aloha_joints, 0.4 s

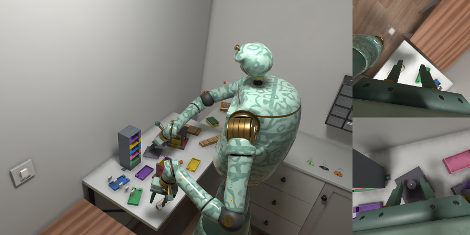R joints 57 12 -94 74 44 -80 115, 523 -54 62, 57 -9 -82, -16 -99 -1, 44. L joints -15 37 0 129 63 -115 -13, 305 356 121, 24 11 -96, 92 29 26, 45. Torso joints 499. Base. Camera -2 1086 1082, 27 -79 -54, -93 -37 7
[-0.267, 0.645, -0.003, 2.248, 1.106, -2.009, -0.223, 0.41, 0.992, 0.208, -1.646, 1.297, 0.766, -1.393, 1.999, 0.40, 0.499, 0.000, 0.000, 0.000]

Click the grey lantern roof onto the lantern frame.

[-0.268, 0.645, -0.002, 2.248, 1.106, -2.008, -0.224, 0.41, 0.977, 0.196, -1.653, 1.261, 0.740, -1.361, 1.993, 0.40, 0.499, 0.000, 0.000, 0.000]
